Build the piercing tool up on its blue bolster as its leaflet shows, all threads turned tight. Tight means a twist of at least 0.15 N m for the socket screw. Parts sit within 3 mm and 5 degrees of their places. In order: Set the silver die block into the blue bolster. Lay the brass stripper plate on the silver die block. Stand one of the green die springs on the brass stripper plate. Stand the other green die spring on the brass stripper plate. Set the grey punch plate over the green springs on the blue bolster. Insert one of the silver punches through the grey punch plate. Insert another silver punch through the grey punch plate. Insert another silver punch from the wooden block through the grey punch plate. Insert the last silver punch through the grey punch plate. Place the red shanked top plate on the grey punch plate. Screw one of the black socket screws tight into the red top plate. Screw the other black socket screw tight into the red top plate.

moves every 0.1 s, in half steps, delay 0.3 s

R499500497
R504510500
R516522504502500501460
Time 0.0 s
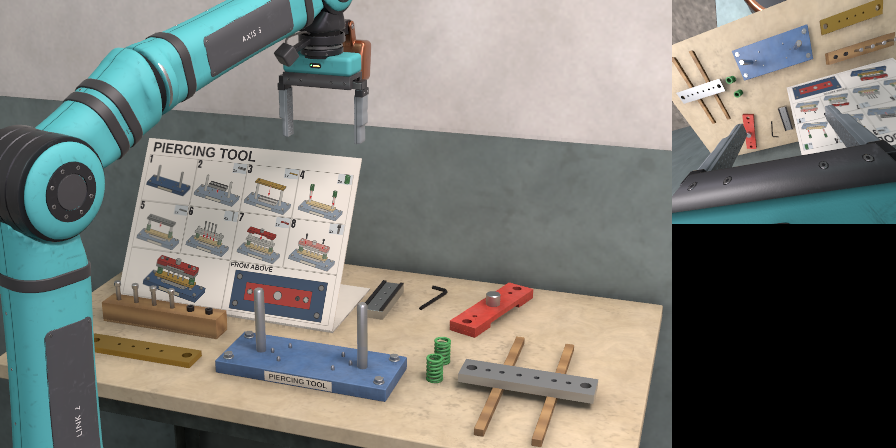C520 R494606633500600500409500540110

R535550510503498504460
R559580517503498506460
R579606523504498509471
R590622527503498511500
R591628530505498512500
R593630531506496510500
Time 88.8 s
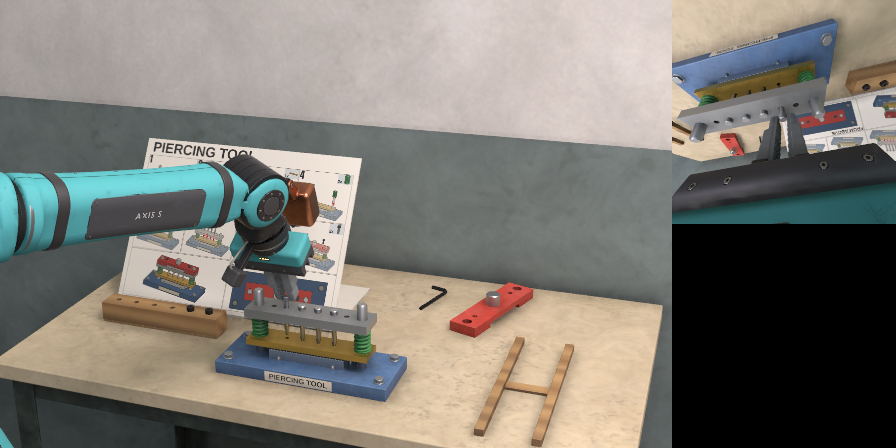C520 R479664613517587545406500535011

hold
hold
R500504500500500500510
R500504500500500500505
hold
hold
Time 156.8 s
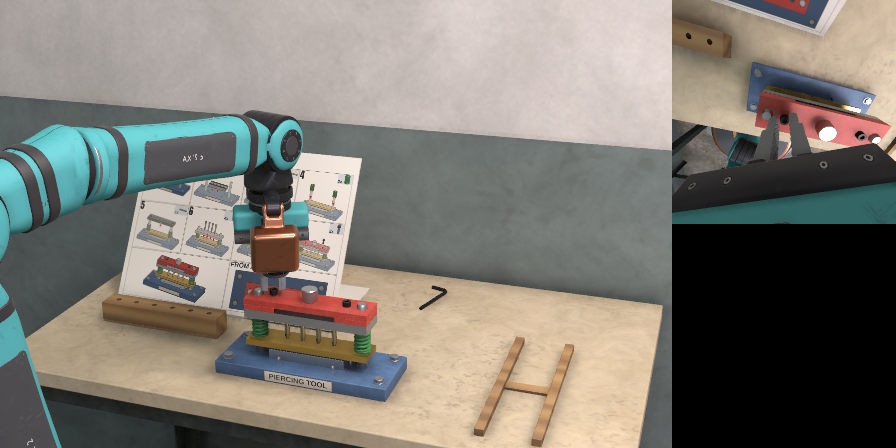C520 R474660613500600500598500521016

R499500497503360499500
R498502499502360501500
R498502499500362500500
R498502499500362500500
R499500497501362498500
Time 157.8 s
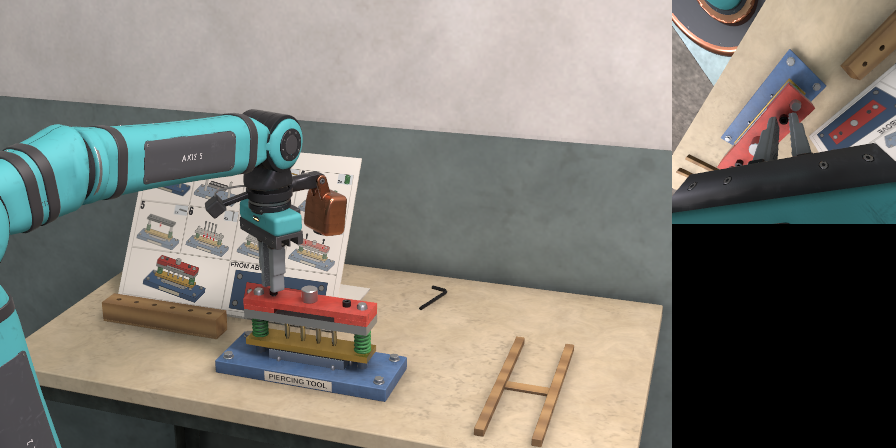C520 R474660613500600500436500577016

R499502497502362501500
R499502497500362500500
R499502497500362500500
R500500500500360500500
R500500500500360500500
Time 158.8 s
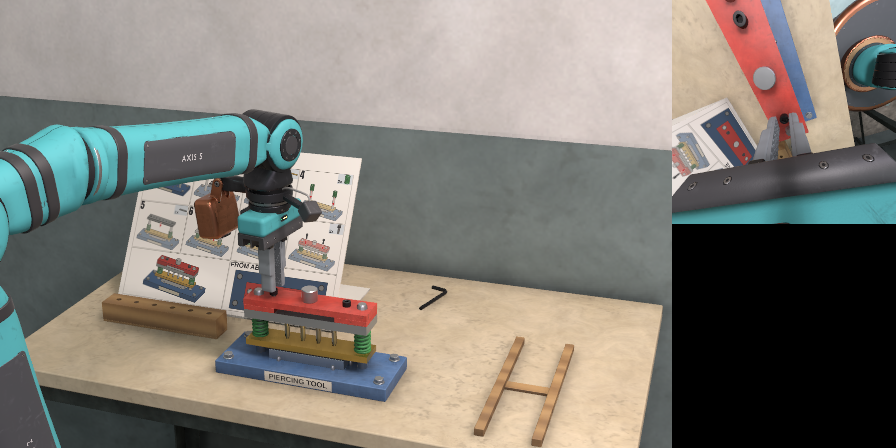C520 R474660613500600500460500408016

R500510500498468499500
R498508499498488499484
hold
R498502499
hold
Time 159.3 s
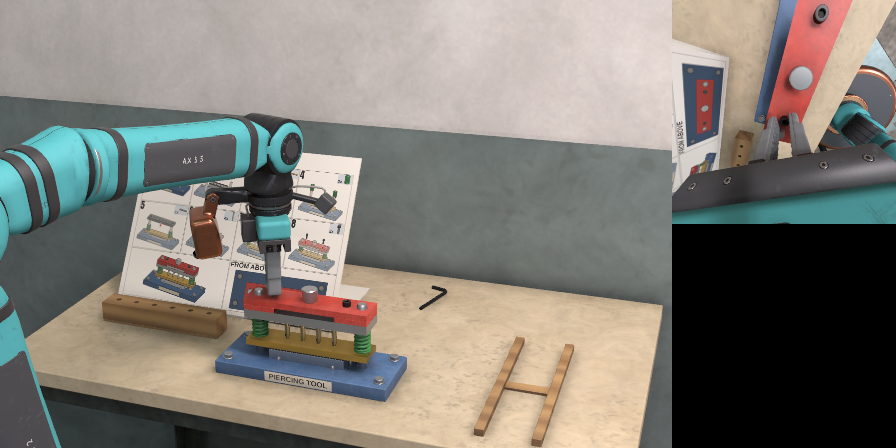C520 R474661613500600501516500401016

R498502499499510502500
R498502499500550500500
R498502499500594500500
R498502499502626501500
R498502499502638501500
R498502499502642501500
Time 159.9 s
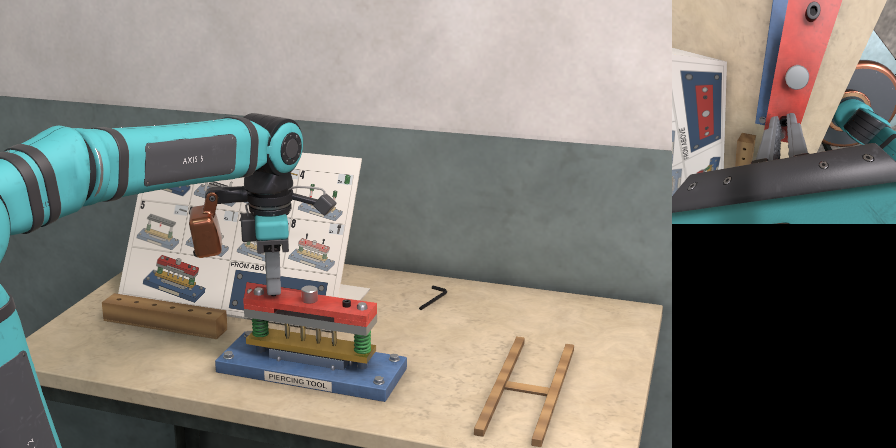C520 R474661613500600500503500400011

R498502499500642500500
R498502499500642500500
R498502499500642500500
R498502499501642498500
R498502499501642498500
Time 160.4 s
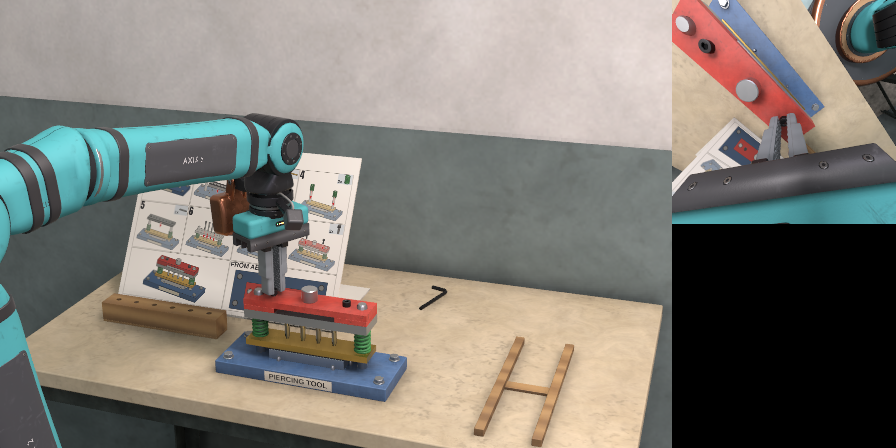C520 R474662613500600499417500444011

R498502499501642498500
R498502499500642500500
R500502500500642500500
R500502500500640500500
R500502500500640500500
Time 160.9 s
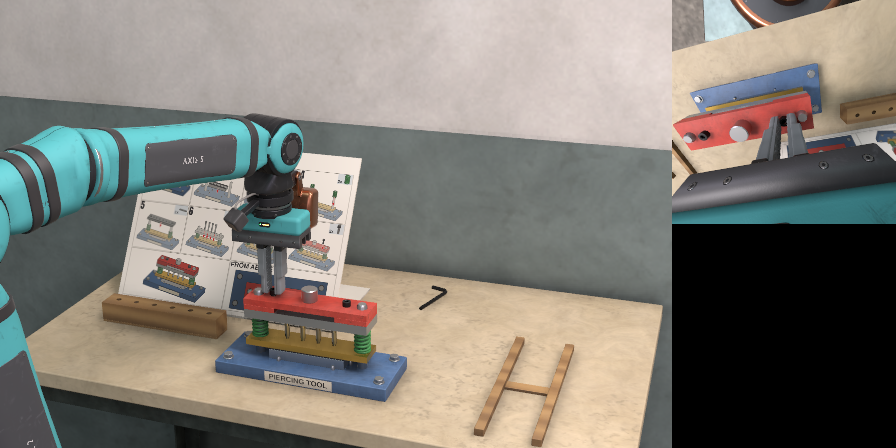C520 R474662613500600500410500543011

R498502499500642500500
R498502499500642500500
R498502499500642500500
R498502499500642500500
R498502499498642499500
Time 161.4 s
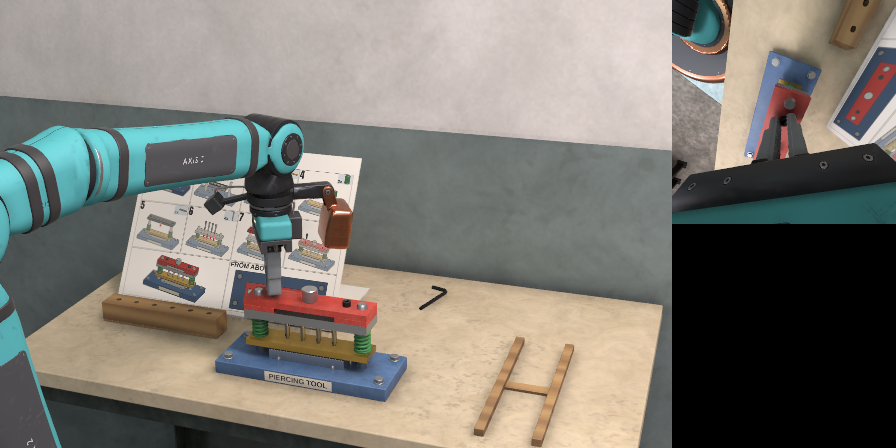C520 R474662613500600500491500600011

R498502499498642499500
R498502499500642500500
R498502499500642500500
R498502499500642500500
R498502499499636502500
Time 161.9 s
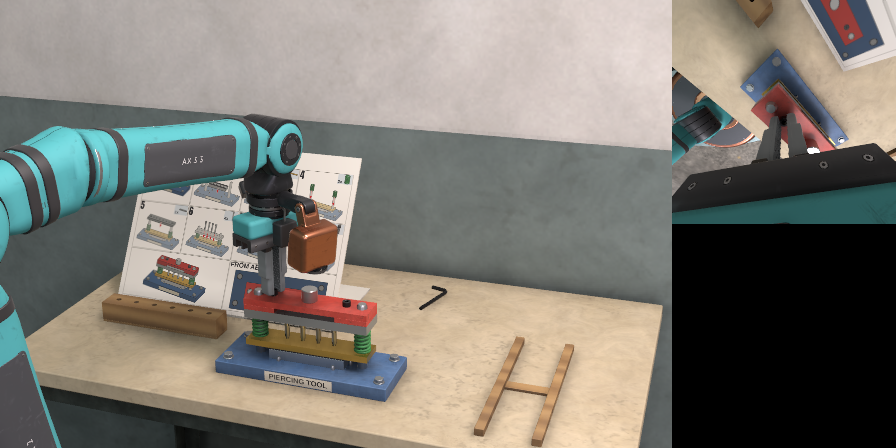C520 R474662613500600500582500558011

R498502499502600501500
hold
R498502499502520501500
hold
hold
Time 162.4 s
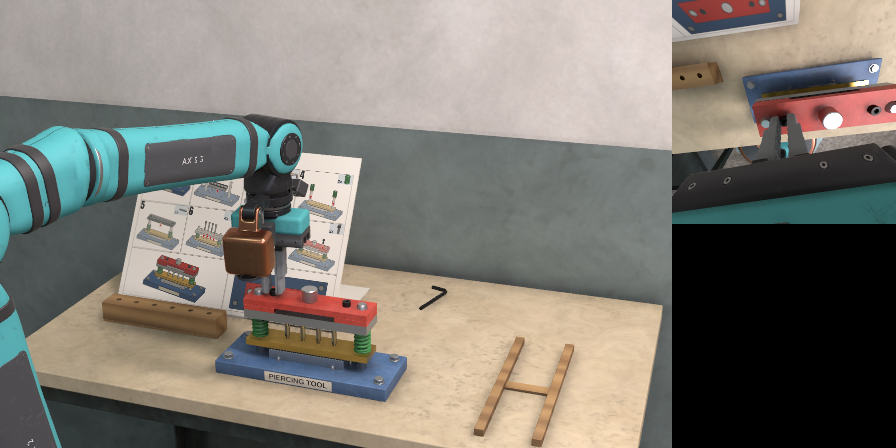C520 R474662613501600500595499470011

hold
R498502499499500502510
R498502499499500502505
hold
hold
R498500499500478500500
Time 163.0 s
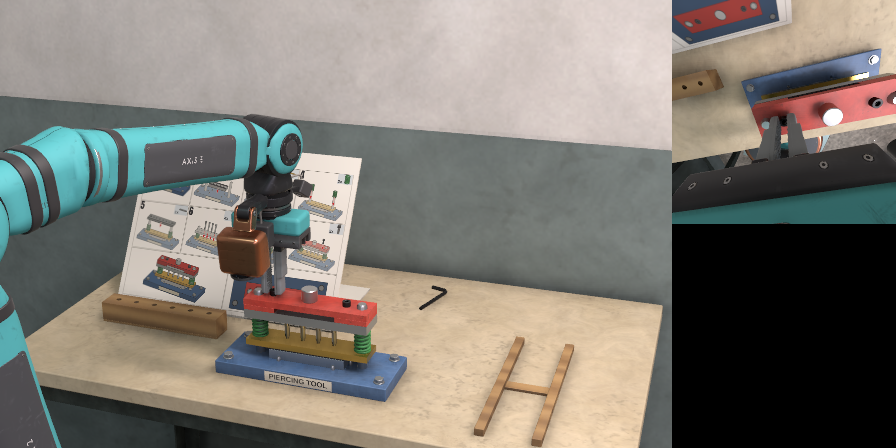C520 R474662613500600500594500466011

R498494499500436500500
R498490499500396500500
R499492497502372501500
R501496498502364501500
R501500498500360500500
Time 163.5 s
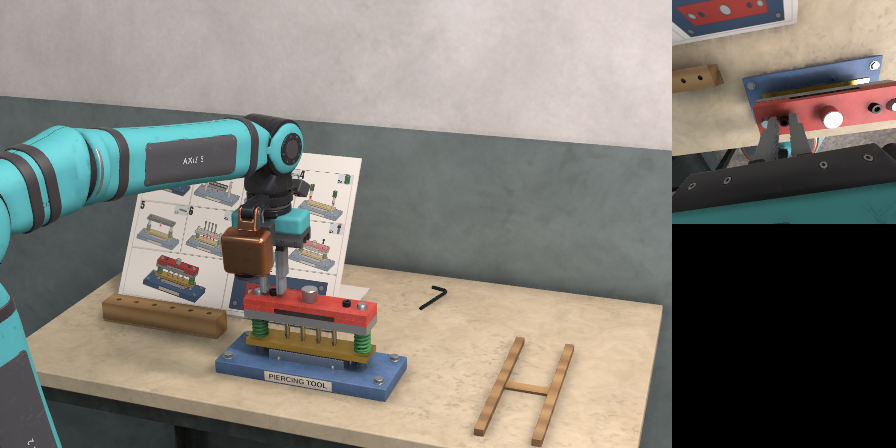C520 R474662613500600500597500478016

R500502500501360498500
R498502499501360498500
R498502499500360500500
R498500499500360500500
R500500500500362500500
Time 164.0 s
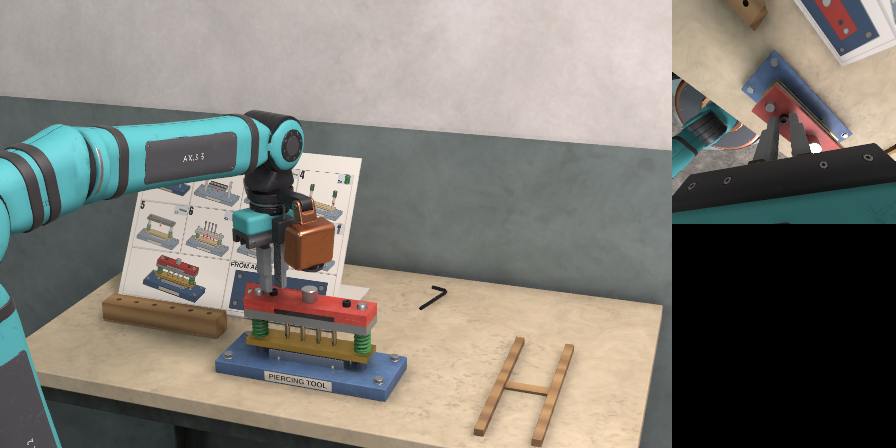C520 R474660613500600500573500568016

R499500497502362501500
R499502497502362501500
R499502497502360501500
R500502500501360498500
R500502500501360498500
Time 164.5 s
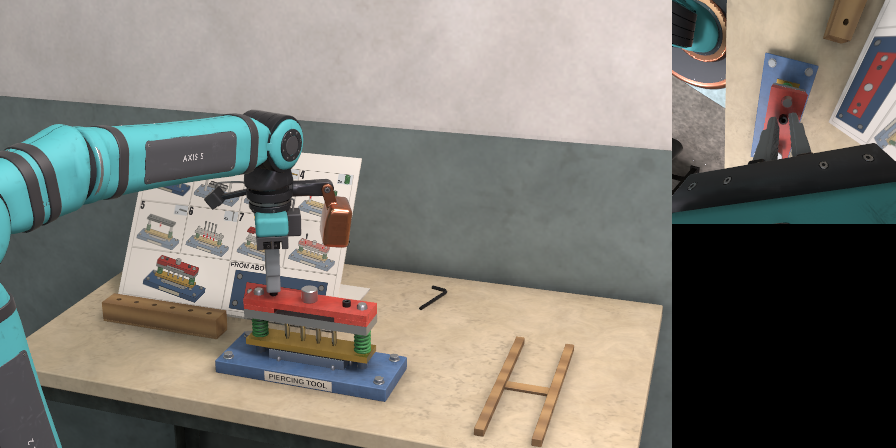C520 R474660613500600499480500598016

R499502497500362500500
R499500497500362500500
R499500497500360500500
R500500500500360500500
R500502500499360502500
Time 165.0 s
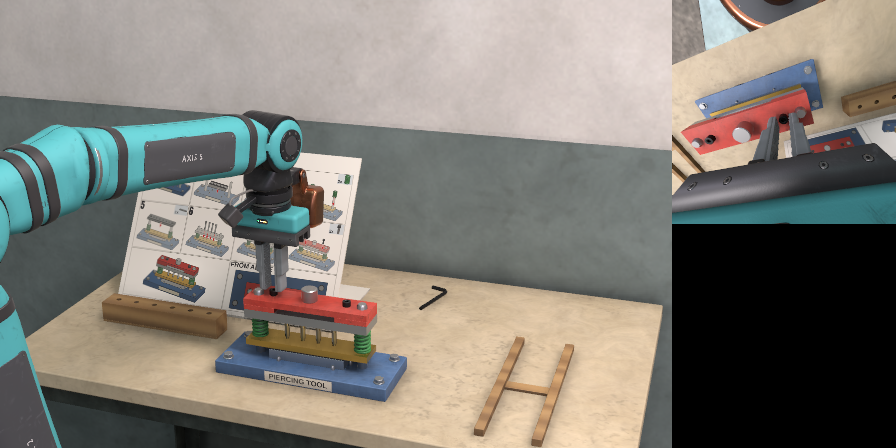C520 R474660613500600500406500534016

R500502500499362502500
R499502497499362502500
R499502497500360500500
R499502497500360500500
R500502500500372500500
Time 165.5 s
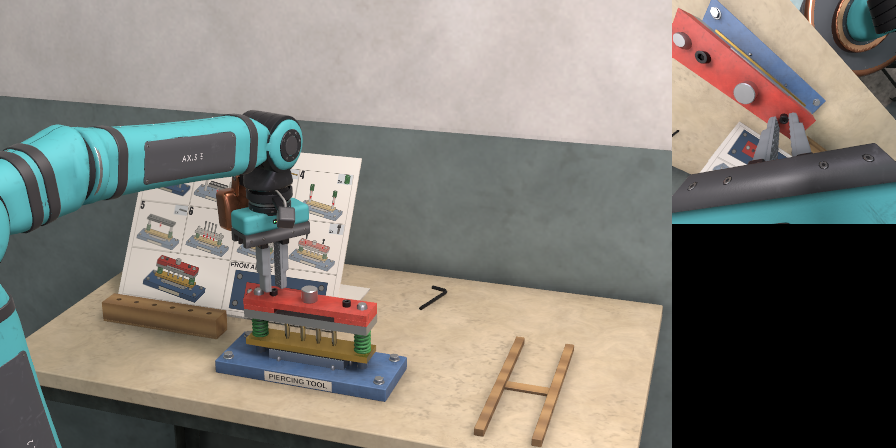C520 R474660613500600500422500438016

R500508500500404500500
R498510499500440500500
R498510499500470500500
R498506499500488500484
hold
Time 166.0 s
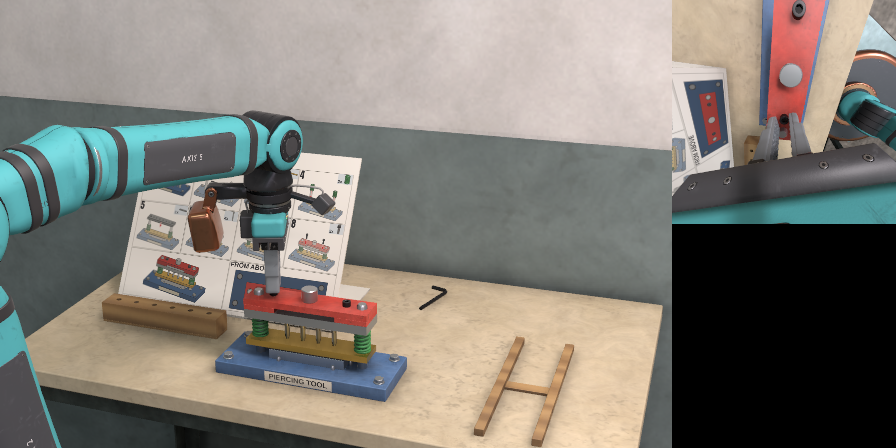C520 R474660613500600500499500400016

hold
hold
R500502500500516500500
R500502500500556500500
R500502500500600500500
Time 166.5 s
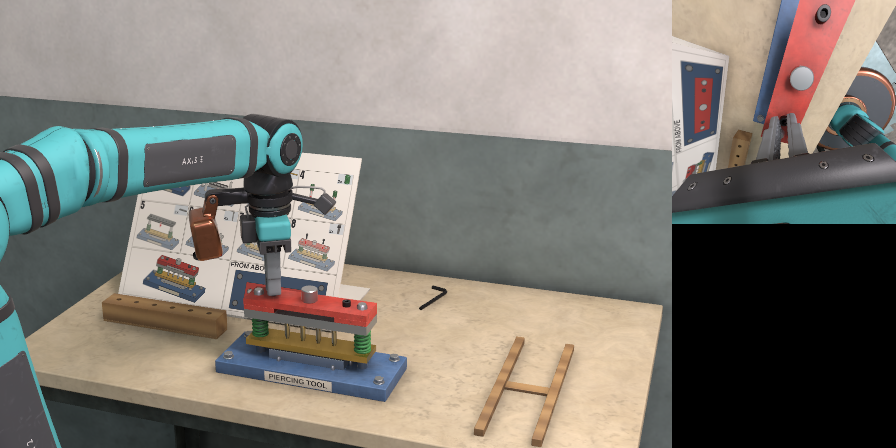C520 R474662613500600500518500402011

R498502499500628500500
R498502499500640500500
R498502499502642501500
R498502499502642501500
R498502499500640500500
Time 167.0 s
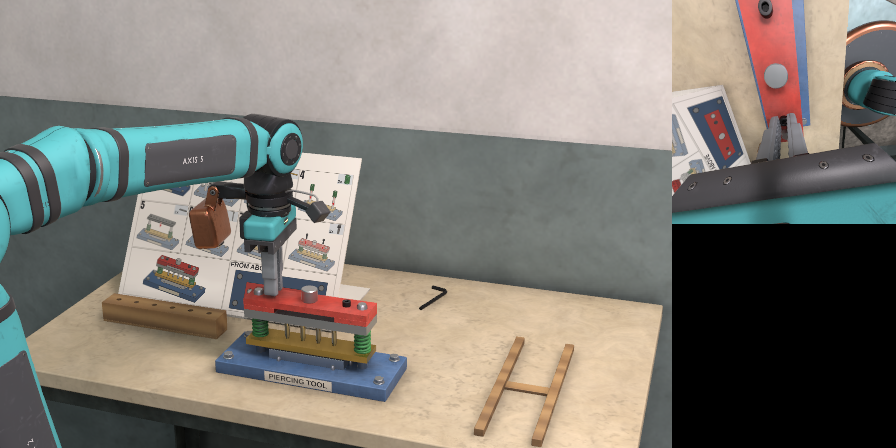C520 R474662613500600500463500407011

R498502499500640500500
R498502499500642500500
R498502499500642500500
R498502499500642500500
R498502499500642500500
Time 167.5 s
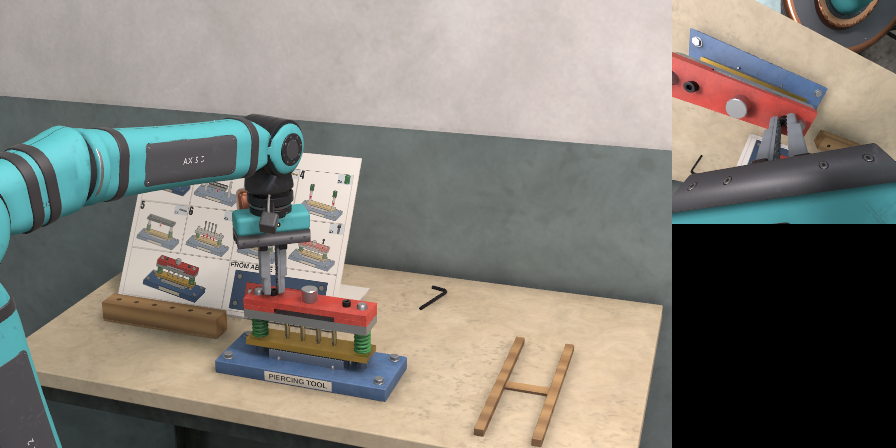C520 R474662613500600500403500474011

R498502499500642500500
R498502499500642500500
R498502499500642500500
R498502499500642500500
R498502499500642500500
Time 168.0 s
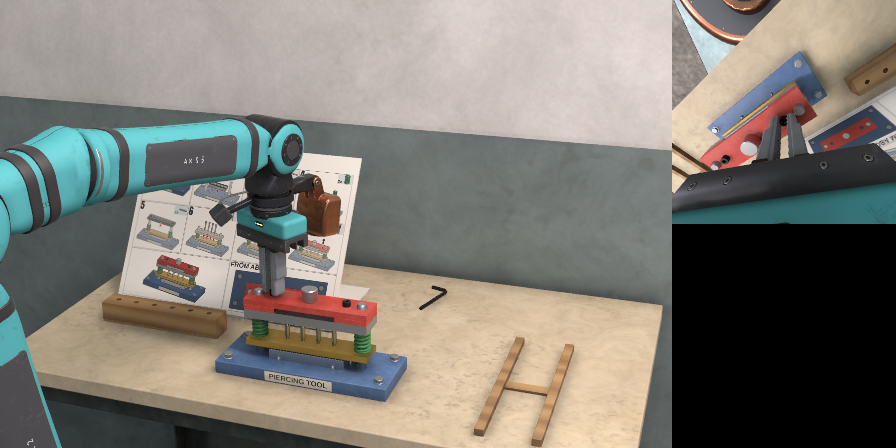C520 R474662613500600500437500577011

R498502499500642500500
R498502499500640500500
R498502499500640500500
R498502499500642500500
R498502499499642502500
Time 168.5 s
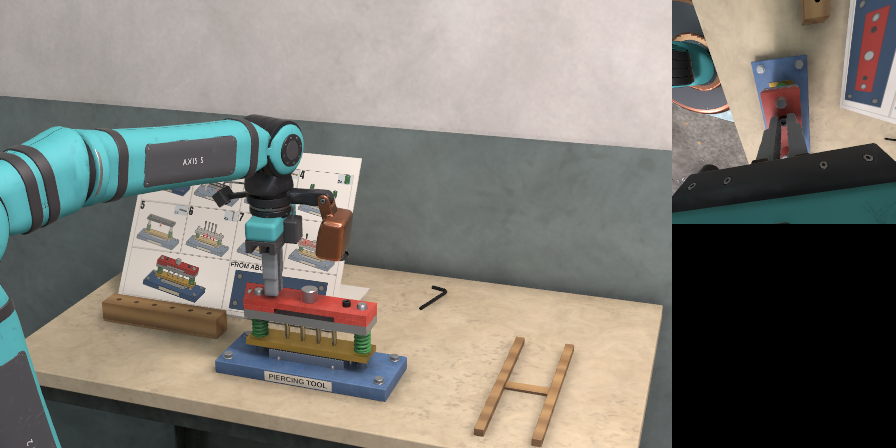C520 R474662613500600500535500594011

R498502499499642502500
R498502499499642502500
R498502499500634500500
R498502499500596500500
hold
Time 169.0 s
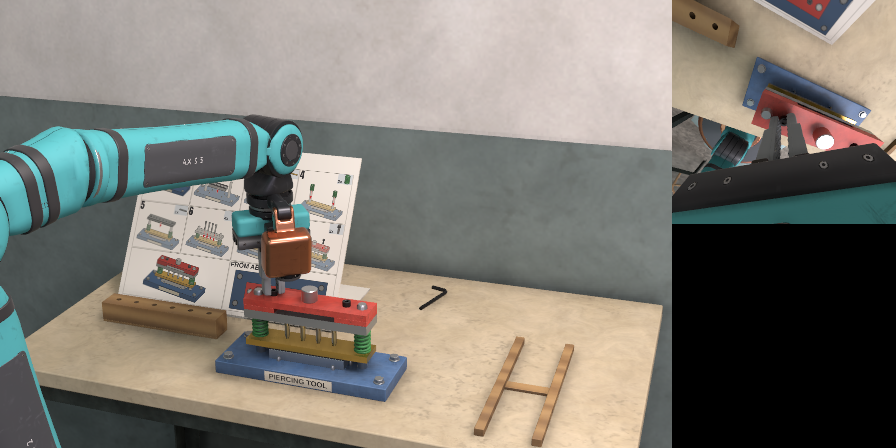C520 R474662613500600500598500518011

hold
hold
hold
hold
R500502500500500500510
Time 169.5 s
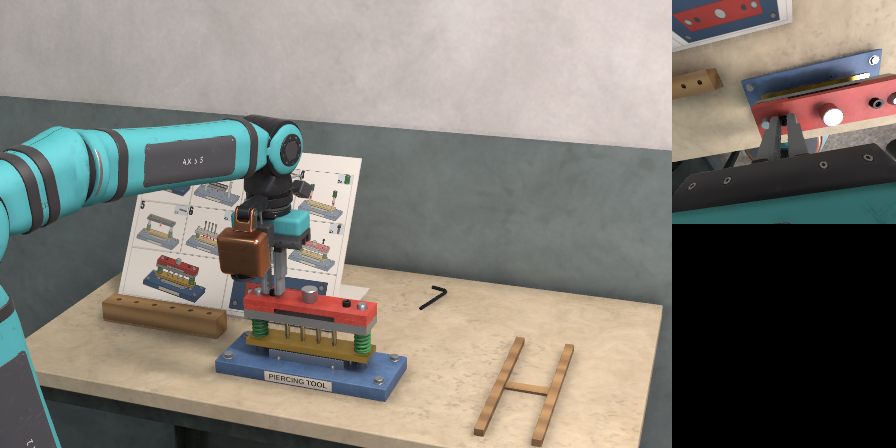C520 R474662613500600500594500466011

R500502500500500500505
hold
hold
R498498499502476501500
R498494499502434501500
R498490499500394500500
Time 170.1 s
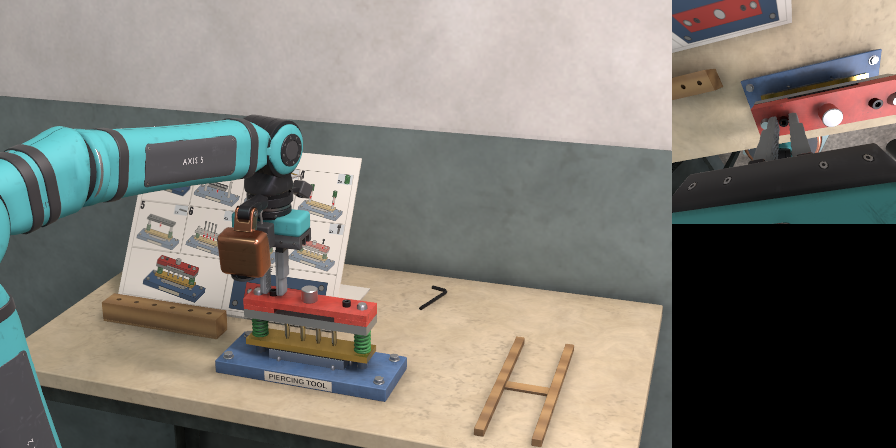C520 R474662613500600500594499466016

R498494499500370500500
R498498499500362500500
R498500499500360500500
R499500497500360500500
R501502498500360500500
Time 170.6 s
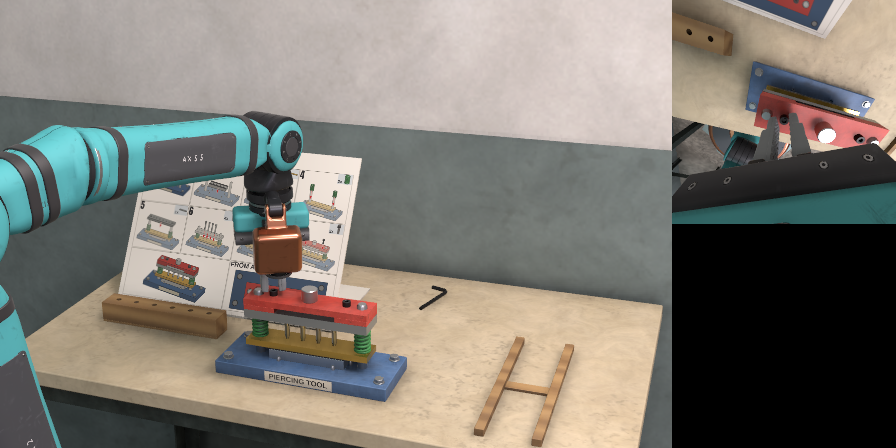C520 R474661613500600500597500525016

R501502498501362498500
R500502500501362498500
R498500499501362498500
R498500499500360500500
R499500497500360500500
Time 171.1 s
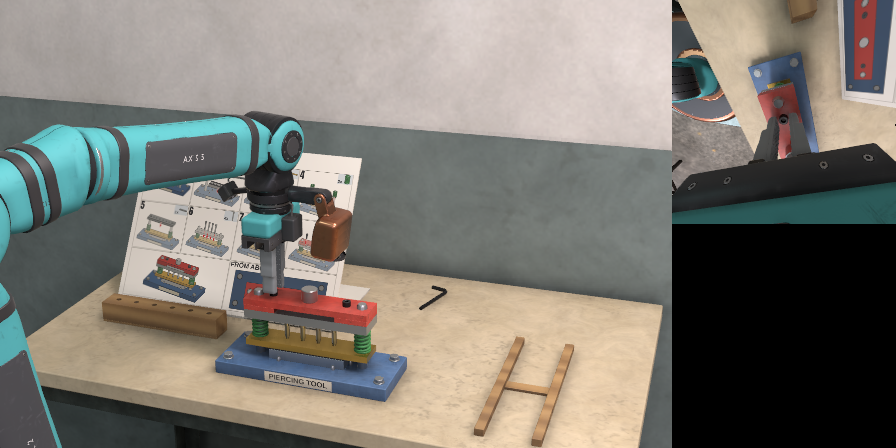C520 R474661613500600500529500596016

R499502497500360500500
R499502497502360501500
R498502499502362501500
R500502500500362500500
R500502500500362500500
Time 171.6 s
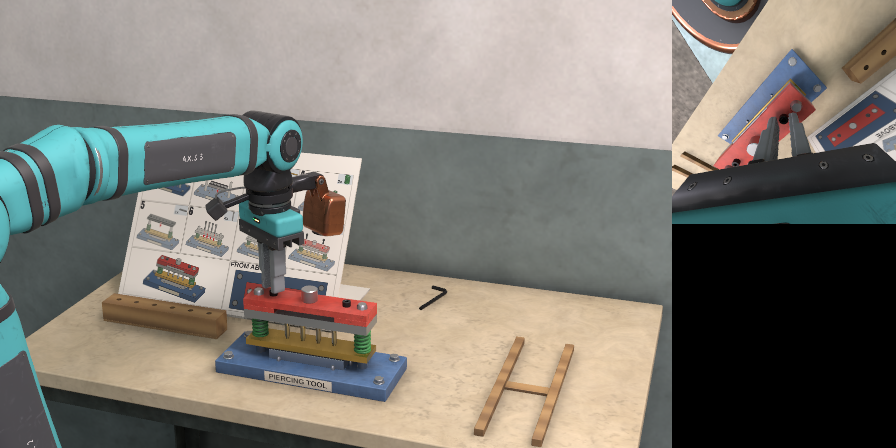C520 R474661613500600500433500574016

R501502498500360500500
R499500497500360500500
R499500497500360500500
R498500499500360500500
R500502500499362502500
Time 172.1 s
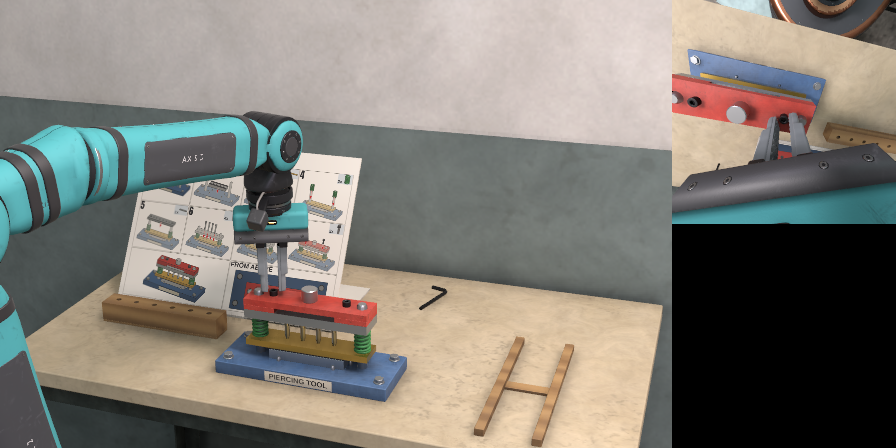C520 R474661613500600500400500492016

R500502500499362502500
R500502500500362500500
R499504497500374500500
R499508497500406500500
R499512497500442500500
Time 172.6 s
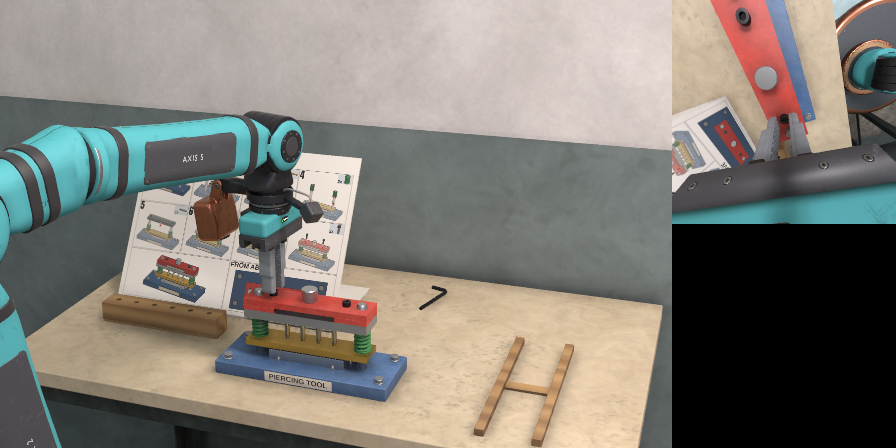C520 R474661613500600500464500407016

hold
R498506499500490500484
hold
hold
hold
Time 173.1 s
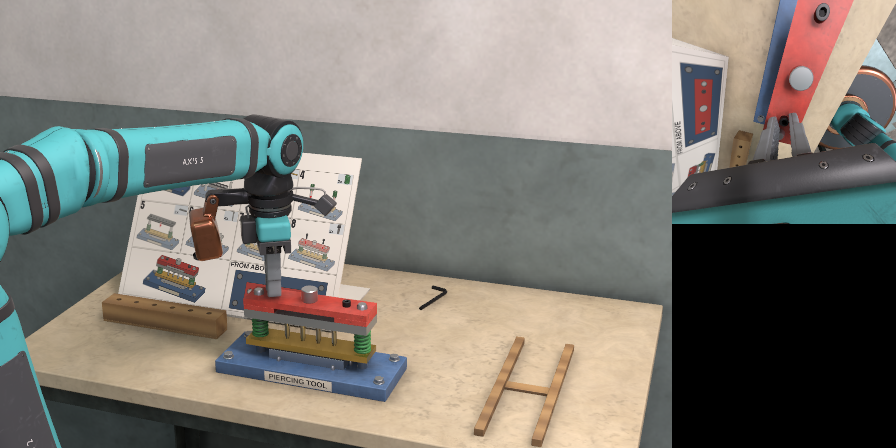C520 R474662613500600500517500401015

R500502500500518500500
R500502500500560500500
R500502500500602500500
R498502499500628500500
R498502499500636500500
R498502499500638500500
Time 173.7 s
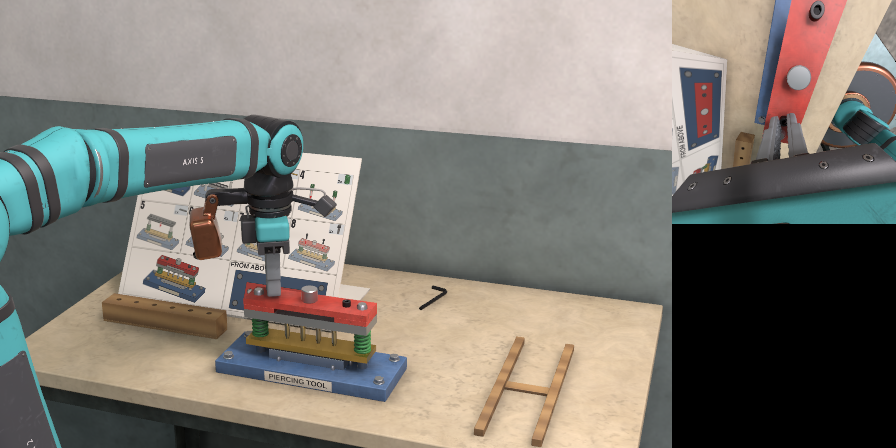C520 R474662613500600500507500400011

R498502499500640500500
R498502499500640500500
R498502499500640500500
R498502499500640500500
R498502499501640498500
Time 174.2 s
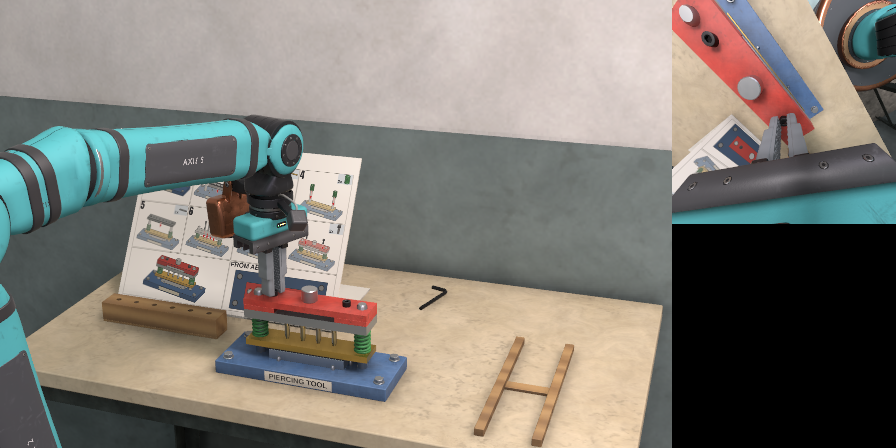C520 R474662613500600500421500438011

R498502499501640498500
R498502499501640498500
R498502499500640500500
R498502499500640500500
R498502499500640500500
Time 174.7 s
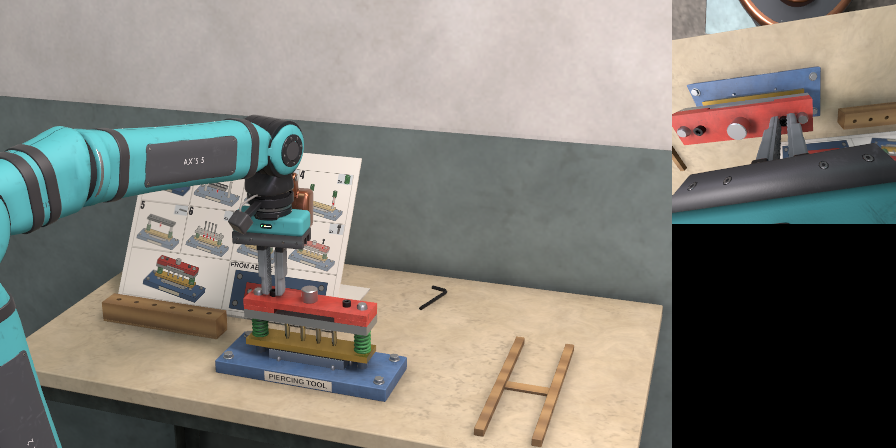C520 R474662613500600500406500535011

R498502499500642500500
R498502499500640500500
R498502499500640500500
R498502499500640500500
R498502499500640500500
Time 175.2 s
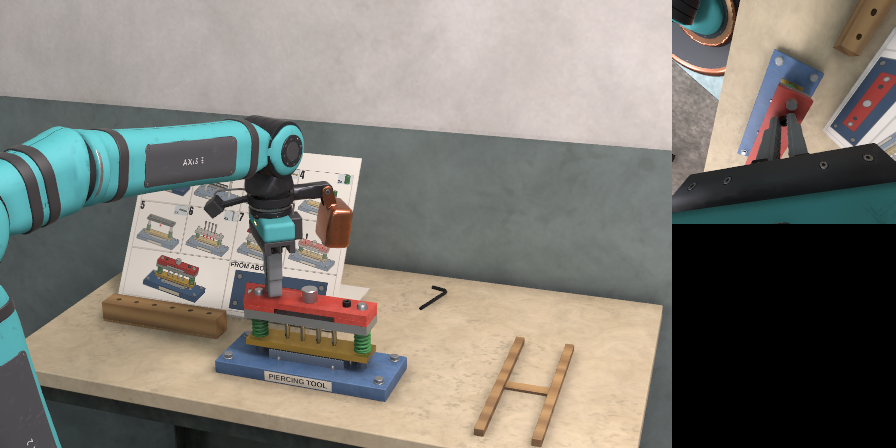C520 R474662613500600500482500598011

R498502499500640500500
R498502499499624502500
R500502500499584502500
hold
hold
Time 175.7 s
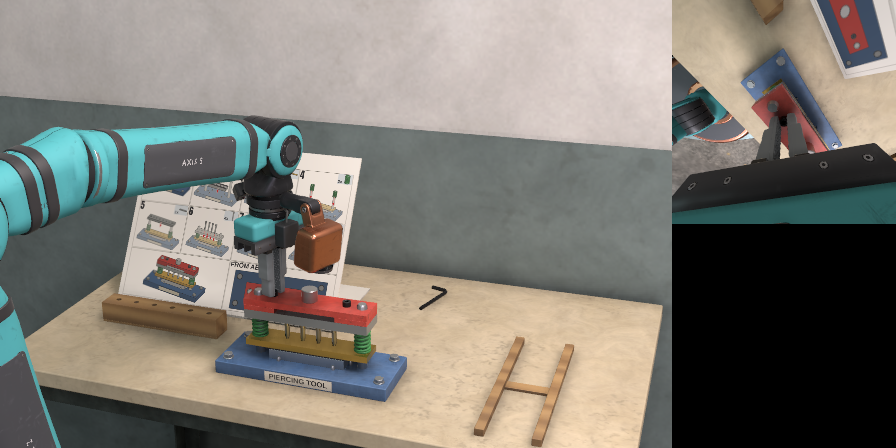C520 R474662613500600501574499567012

hold
hold
R498502499500502500510
R498502499500502500503
hold
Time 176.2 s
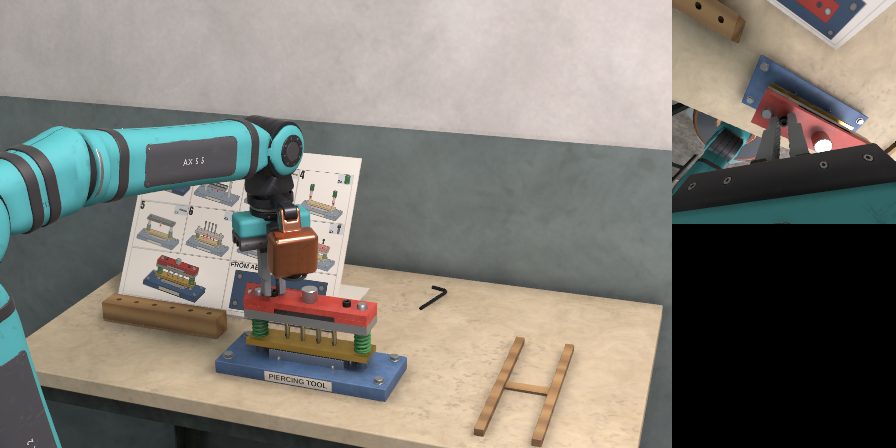C520 R474662613500600500593500536012

R498490499
R498474499501500498500
R491450491505500496500
R485430478511498492540
R475416463518498487540
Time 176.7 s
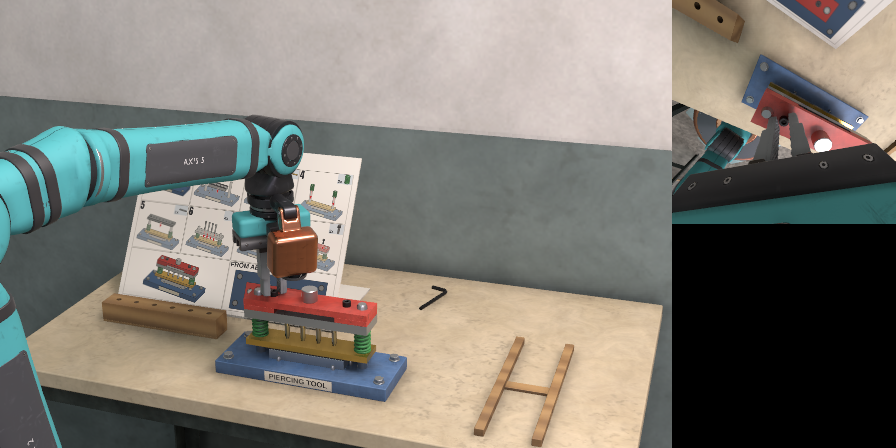C520 R474662613500600500593500536015

R464410450523498483540
R454408438530500478530
R449406431534500476500
R451414432533500477500
R458428440530500480500
